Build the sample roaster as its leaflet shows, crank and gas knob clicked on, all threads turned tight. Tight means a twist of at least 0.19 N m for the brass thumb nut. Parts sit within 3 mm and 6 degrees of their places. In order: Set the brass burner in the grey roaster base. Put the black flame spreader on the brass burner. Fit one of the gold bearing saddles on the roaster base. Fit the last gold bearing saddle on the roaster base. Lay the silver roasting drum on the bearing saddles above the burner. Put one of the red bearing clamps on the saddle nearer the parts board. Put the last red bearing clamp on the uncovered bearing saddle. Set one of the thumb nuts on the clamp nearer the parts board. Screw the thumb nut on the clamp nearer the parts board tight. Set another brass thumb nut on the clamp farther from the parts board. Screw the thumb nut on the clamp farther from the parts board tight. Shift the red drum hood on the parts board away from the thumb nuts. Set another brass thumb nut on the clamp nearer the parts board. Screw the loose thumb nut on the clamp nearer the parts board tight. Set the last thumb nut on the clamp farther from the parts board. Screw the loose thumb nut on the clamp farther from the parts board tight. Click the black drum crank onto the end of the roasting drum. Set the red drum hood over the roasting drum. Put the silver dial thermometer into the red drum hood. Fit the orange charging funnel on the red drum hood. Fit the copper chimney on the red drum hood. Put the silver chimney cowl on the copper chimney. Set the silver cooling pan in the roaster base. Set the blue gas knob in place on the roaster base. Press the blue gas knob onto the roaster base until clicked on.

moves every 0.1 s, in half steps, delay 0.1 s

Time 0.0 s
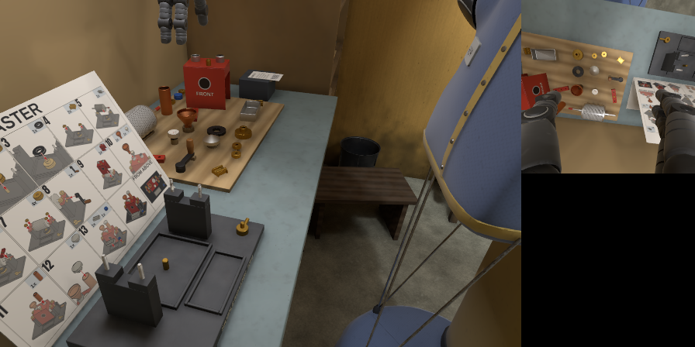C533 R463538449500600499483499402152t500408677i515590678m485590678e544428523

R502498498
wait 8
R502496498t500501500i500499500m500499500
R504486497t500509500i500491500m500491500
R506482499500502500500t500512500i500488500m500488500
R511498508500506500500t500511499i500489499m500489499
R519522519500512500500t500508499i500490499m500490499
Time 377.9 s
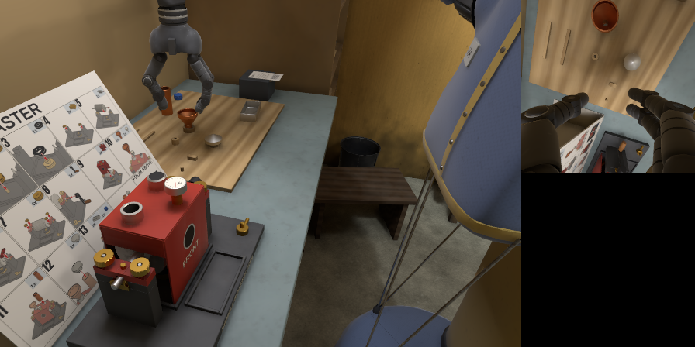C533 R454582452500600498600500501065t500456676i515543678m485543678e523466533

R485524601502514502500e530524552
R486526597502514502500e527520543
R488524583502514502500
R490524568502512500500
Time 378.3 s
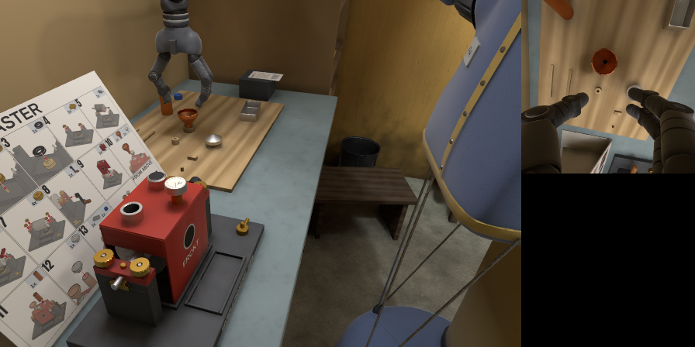C533 R451588475500600499600500490065t500456676i515543678m485543678e529470545

R493522550502508500500
R495522533
R498524516502502502500
R501520504
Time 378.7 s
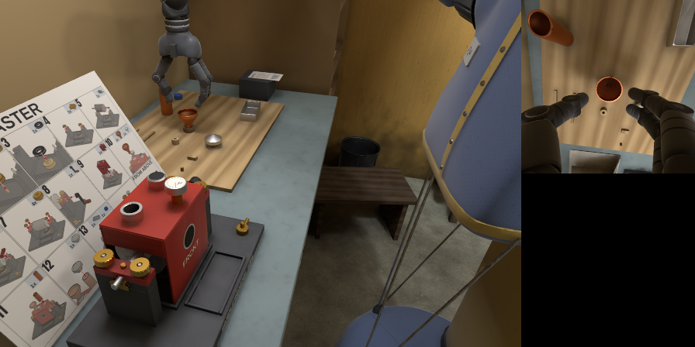C533 R449594487500600499599500484065t500456676i515543678m485543678e532475550

R502508498
hold
hold
hold
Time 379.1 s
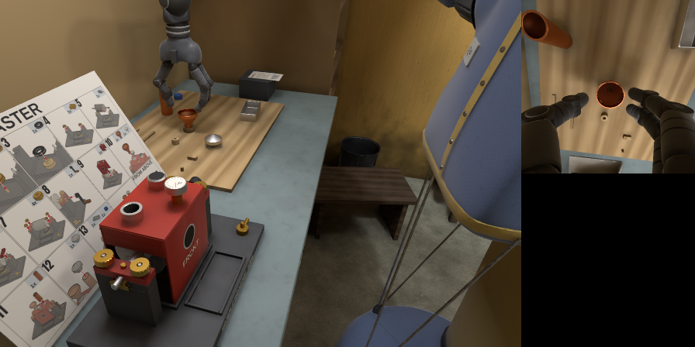C533 R449597488499600500599501483065t500456676i515543678m485543678e532476550

R504506497
R506516497
R506520497
R504518497
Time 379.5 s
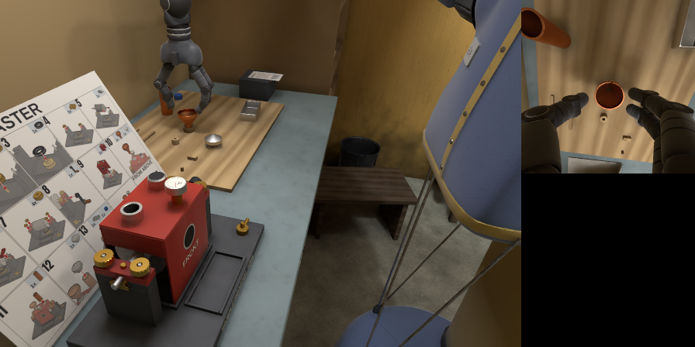C533 R449599488499600500599501483065t500456676i515543678m485543678e531477550

R502514498
R502510498e496506499
R502506498
R502504498
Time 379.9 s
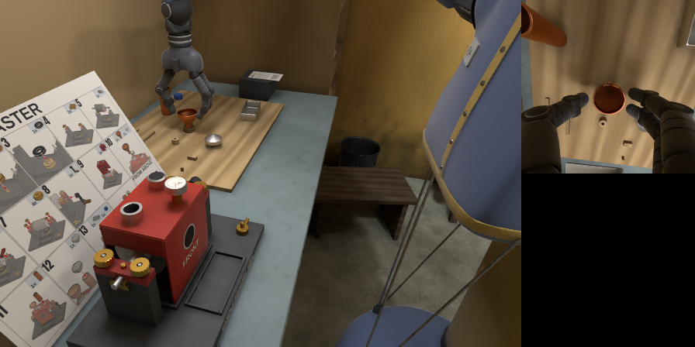C533 R449603488499600500599501483065t500456676i515543678m485543678e531479550

hold
hold
hold
Rt500505500i500495500m500495500
hold
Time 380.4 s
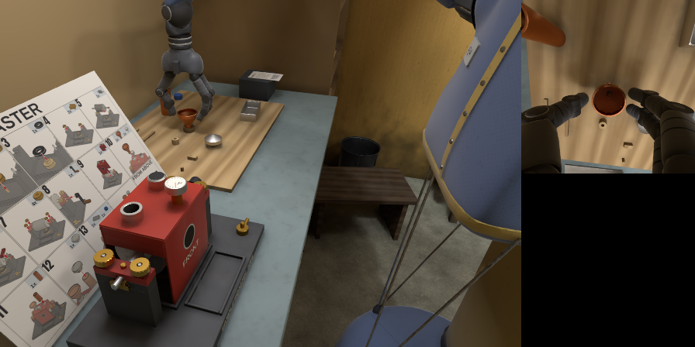C533 R449604488499600500599501483065t500456676i515543678m485543678e530479550

Rt500505500i500495500
Rt500505500i500495500m500495500
Rt500505500i500495500m500495500
Rt500505500i500495500m500495500
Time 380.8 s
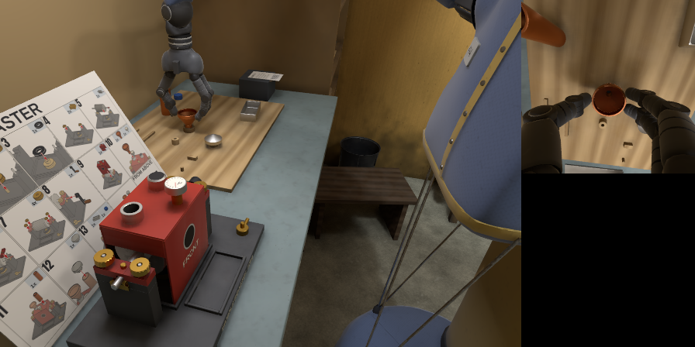C533 R449604488499600500599501483054t500461677i515537678m485538678e530479550

Rt500502500i500498500m500499500
Rt500507498i500495499m500496499
Rt500511497i500492498m500492498
Rt500512497i500491498m500491498
Rt500512497i500490497m500490498
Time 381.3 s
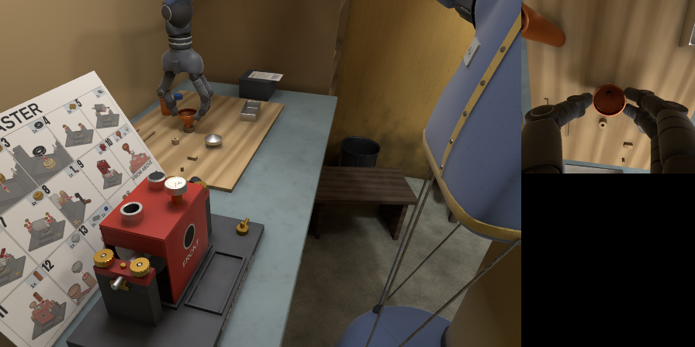C533 R449604488499600500599501483049t500464676i515536678m485536678e530479550

R502494498
R502488498i500490498
R501478496
R502470486500498500500
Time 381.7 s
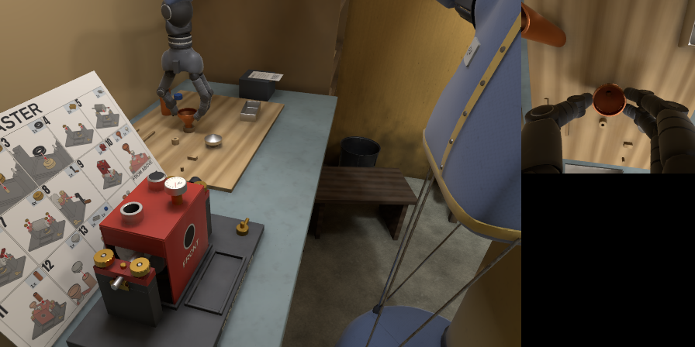C533 R449603488499600500599501483049t500464676i515535678m485535678e531479550

R504464471500496500500
R505462453500494500500
R505464437500492500500
R504464421500488500500e474478459
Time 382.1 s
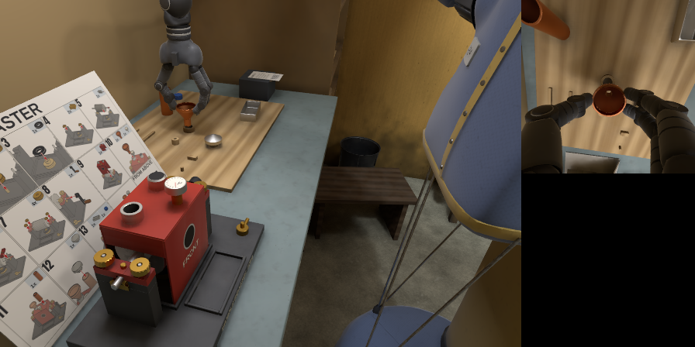C533 R450596482499600500599501486049t500464676i515535678m485535678e530476548

R506462406500486500500e468474448
R507462400500486498500e466476444
R507462398500484498500e466480444
R507462398500484500500e467480442
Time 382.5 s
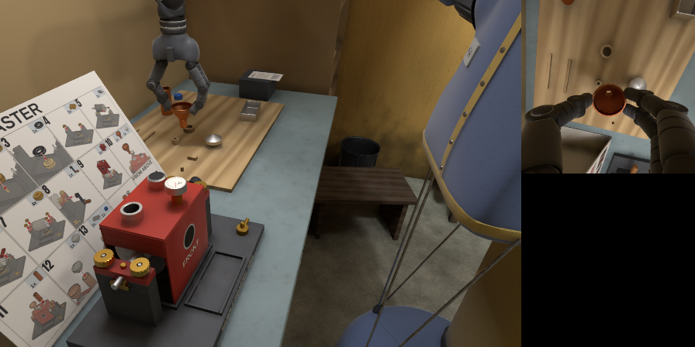C533 R451589463499600500600501495049t500464676i515535678m485535678e524470537

R507462398500484500500e467480438
R507462396498486500500e469480438
R507462396498486500500e470480436
R509462398500484500500e472482433
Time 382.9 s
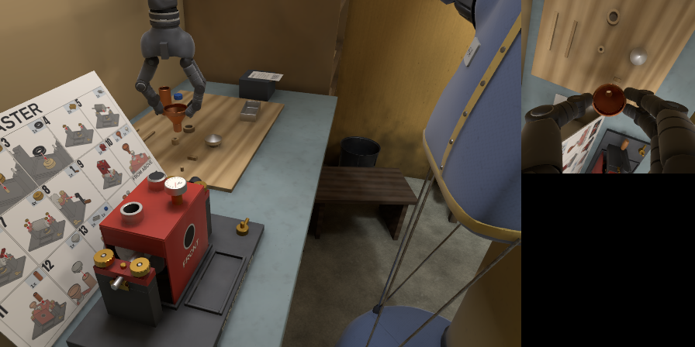C533 R452581441499600500600501507049t500464676i515535678m485535678e517464524

R507462398500484500500e480462422
R507462398498484500500e487446413
R507460398498486500500e488456417
R507462398500486500500
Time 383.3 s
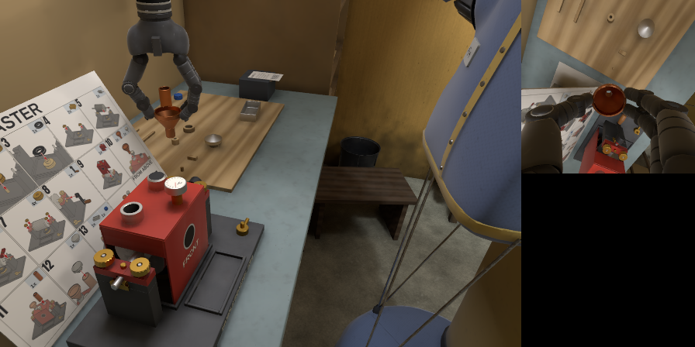C533 R453573419499600500598501519049t500464676i515535678m485535678e513455506

R507466398500484500500
R505464398498484500500
R507462398498486500500e490482421
R507460398498486500500
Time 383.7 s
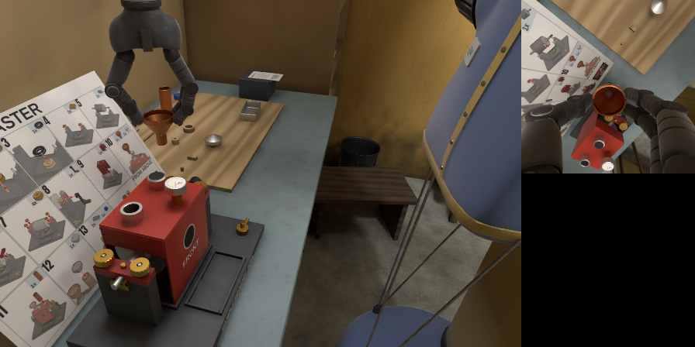C533 R455566397500600500595500530049t500464676i515535678m485535678e509450488

R509462396500484500500
R507464396500484500500
R507464396498484500500
R507462398498486500500
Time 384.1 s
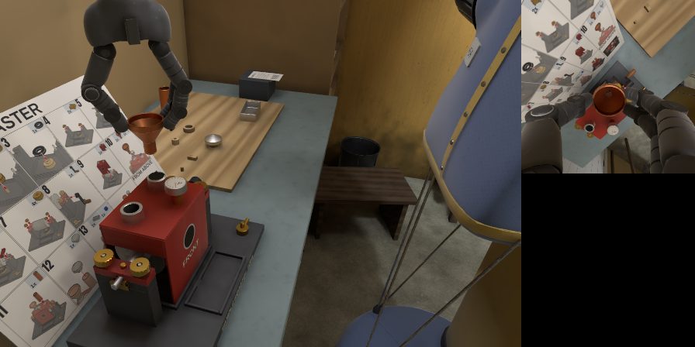C533 R456558375500600500591500541049t500464676i515535678m485535678e508445469

R507464398500486502500e506486406
R508476402500486500500e507492410
R508494414498486500500e503502423
R505514439498490500500e494516446
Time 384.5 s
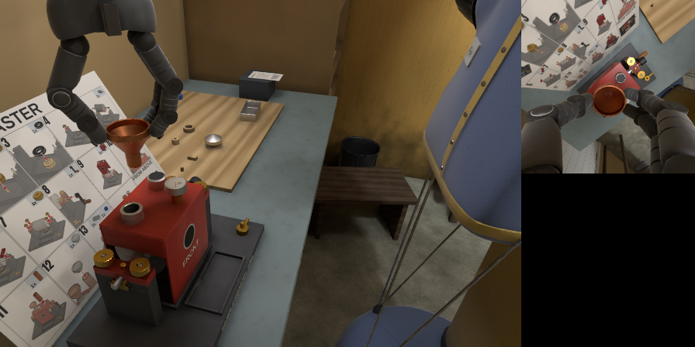C533 R457551353500600499586500551049t500464676i515535678m485535678e510442449

R503530467
R502536490
R502530498
R504520499
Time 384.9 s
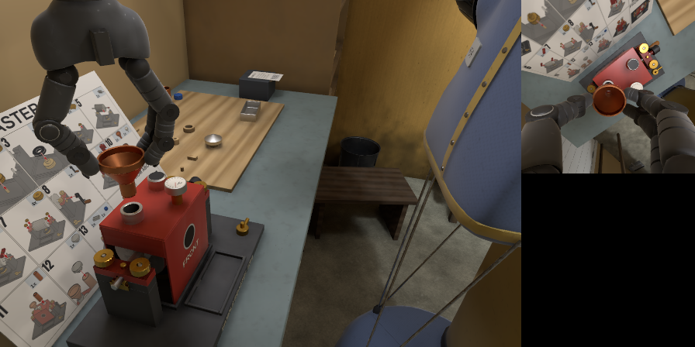C533 R458557345500600499584500554049t500464676i515535678m485535678e508446441

hold
R502498500500500502500
hold
hold
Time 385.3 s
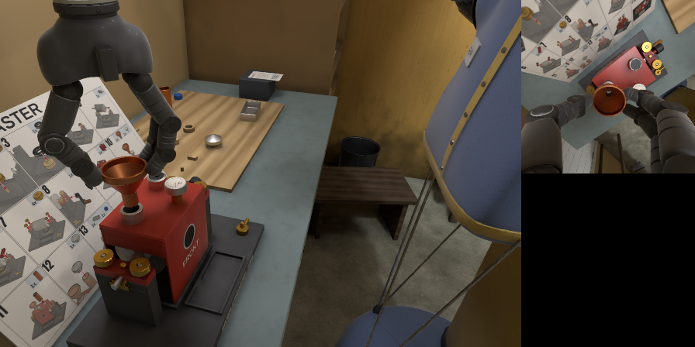C533 R458560344500600499584501555049t500464676i515535678m485535678e507447442

hold
hold
R502498502
hold
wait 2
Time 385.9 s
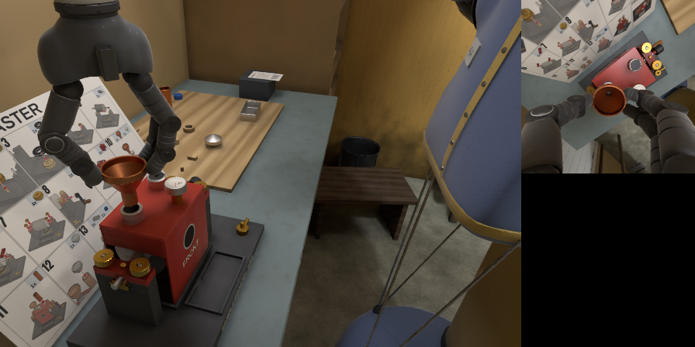C533 R458560345500600499584501555049t500464676i515535678m485535678e507447442

R502500500
R500504500502500500500
R500506500
R500506498502500502500
R502504500
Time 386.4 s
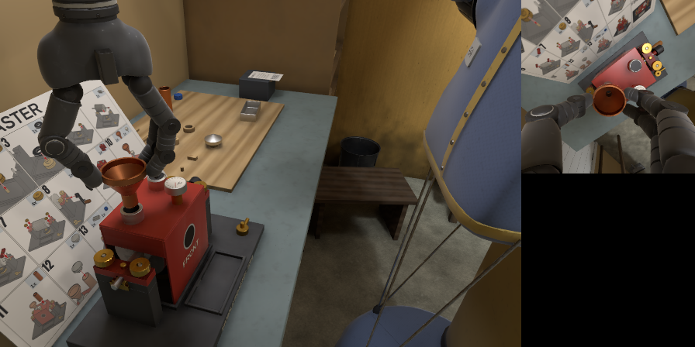C533 R458561345500600500584500555049t500464676i515535678m485535678e507448441

R502504500
R502506500
R502508500
R502506500
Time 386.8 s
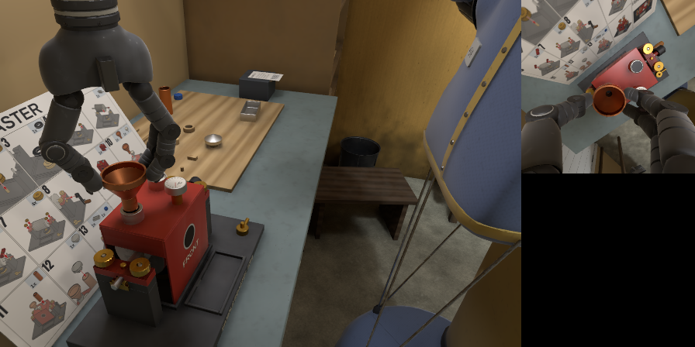C533 R457563345499600500584501555049t500464676i515535678m485535678e506449441

R502506500
R504506499
R504508499
R502506500
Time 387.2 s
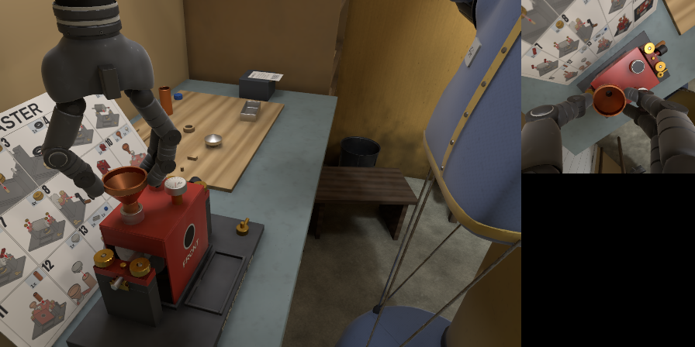C533 R457565345499600500584500555049t500464676i515535678m485535678e506450441

R502506500
R502506500
R502506500
R502504498
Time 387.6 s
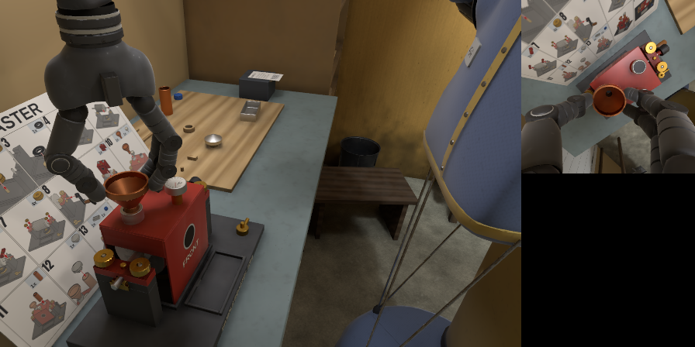C533 R457567345499600500584501554049t500464676i515535678m485535678e505451441

R502498500
hold
hold
hold
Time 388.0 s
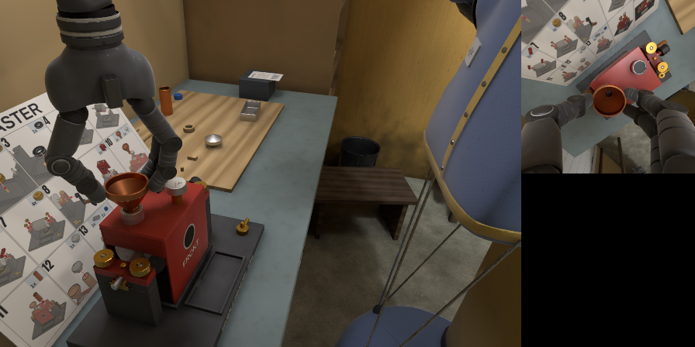C533 R457567345499600500584500555049t500464676i515535678m485535678e505451441

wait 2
Ri500491498
R502498498t500505499i500496499m500496499
Rt500499500i500501500m500501500
Rt500498500i500502500m500502500
Rt500498500i500503500m500503500
Rt500497500i500504500m500504500
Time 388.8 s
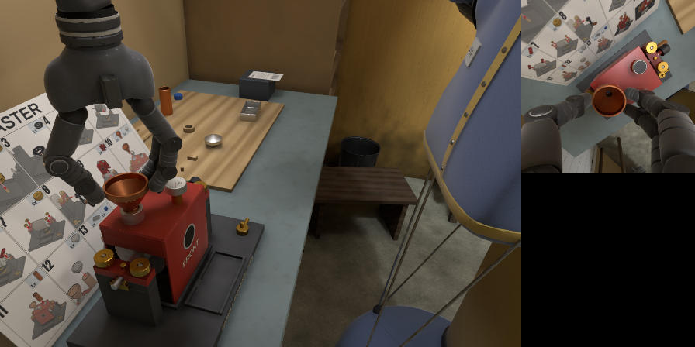C533 R457567345499600500584500555053t500462676i515537678m485537678e505451441

Rt500494500i500506500m500506500
Rm500504500
hold
hold
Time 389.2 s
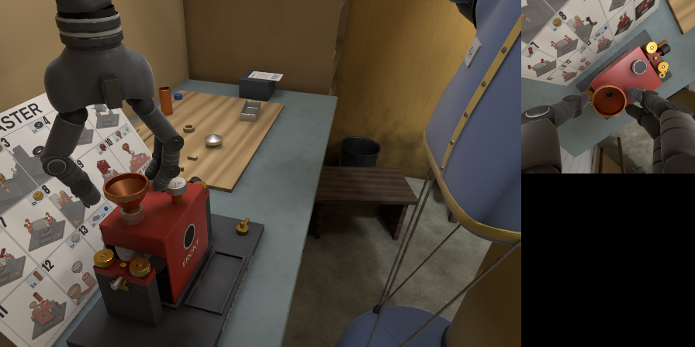C533 R457567345499600500584501555064t500456676i515543678m485542678e505451441

hold
R504490499
R504480499
R502466500
R502458500
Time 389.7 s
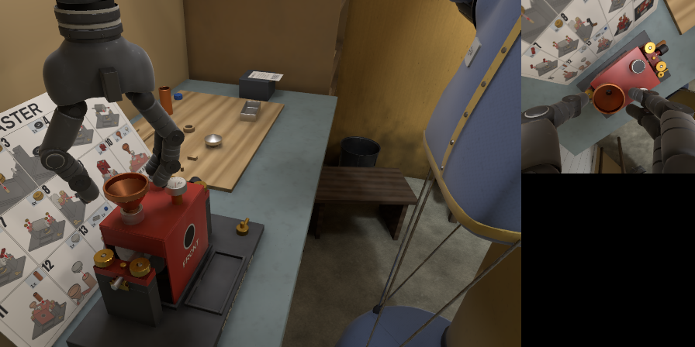C533 R457563345499600500584501555064t500456676i515543678m485542678e506449441

R502466500
R502484500
hold
R502498498
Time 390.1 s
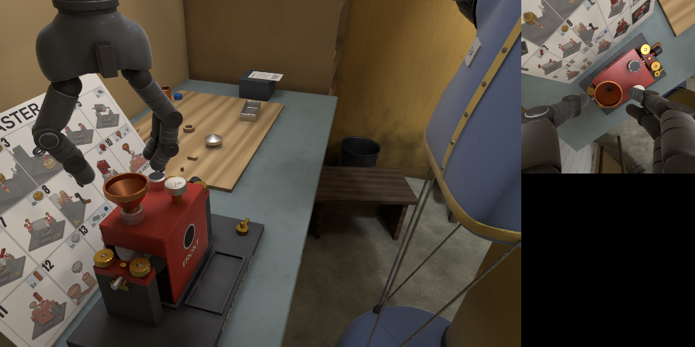C533 R457559345499600500584501554064t500456676i515543678m485542678e507447441

hold
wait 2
R504498499
hold
hold
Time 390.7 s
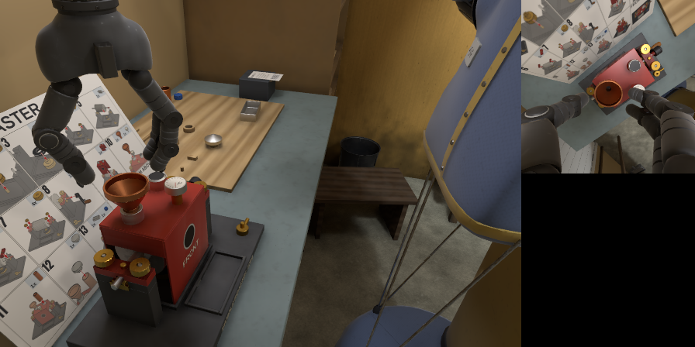C533 R458559345499600500584501555064t500456676i515543678m485542678e508447441

R502494500t500501500i500499500m500499500
R502476500t500509500i500491500m500491500
R501458508500502500500t500504500i500497500m500497500
R496454541500508500500t500519496i500486498m500486498
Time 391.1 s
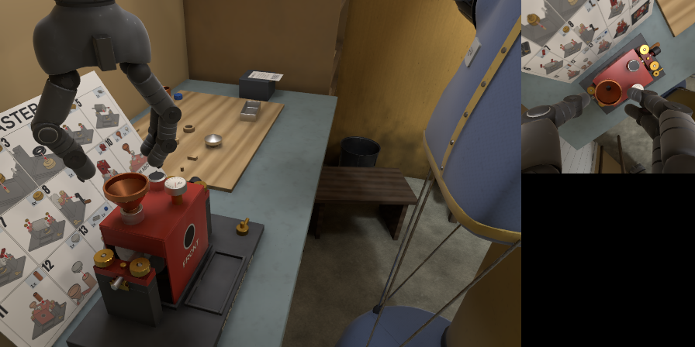C533 R458556345499600500584501554055t500460676i515539678m485538678e508446441

R489462576500512500500t500505500i500495500m500495500
R484480597500514500500t500502501i500496501m500496501
R483498604500516498500t500510498i500491498m500491498
R483510602502518498500t500499501i500499500m500499500e500504581
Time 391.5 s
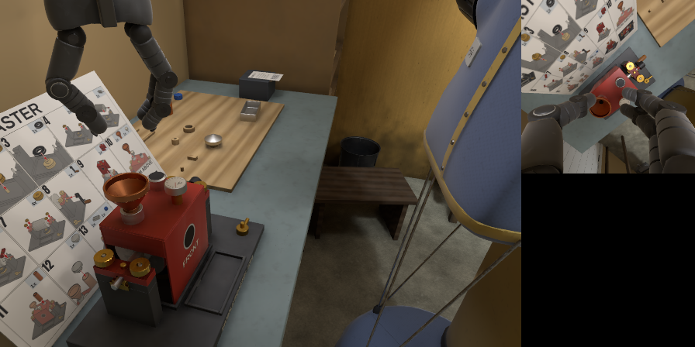C533 R455550362499600500588501547041t500468676i515532678m485532678e510442453

R484514599502516500500m500502501
R486514597502516500500
R484514599500516500500
R484516599500516500500m500501500
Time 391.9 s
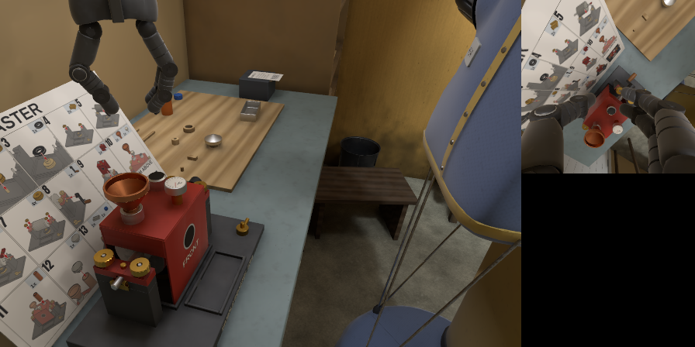C533 R451554384500600500594500535041t500468677i515531678m485531678e510443472

R482518600502516500500
R484518599502516500500e510512567
R484514597502516500500
R484514597502516502500
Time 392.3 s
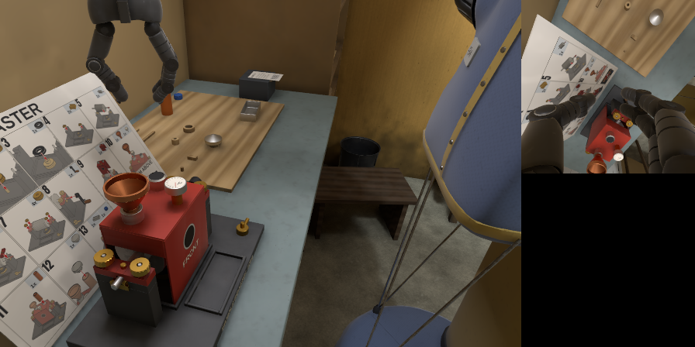C533 R446558409500600500598500522041t500467677i515531678m485532678e513446493

R484516597500516502500
R484516599500516500500
R482514600502516500500e517516560
R484516597502516500500e518514554
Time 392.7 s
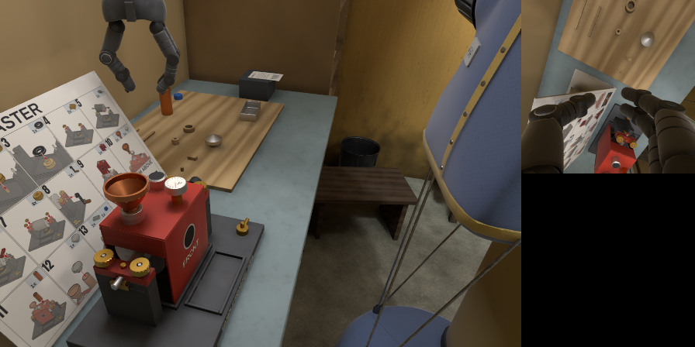C533 R443562429500600500599501512041t500467677i515531678m485532678e515450505

R484516597500516500500e518516556
R484514597500516500500
R484514599502516500500
R484516599502516500500
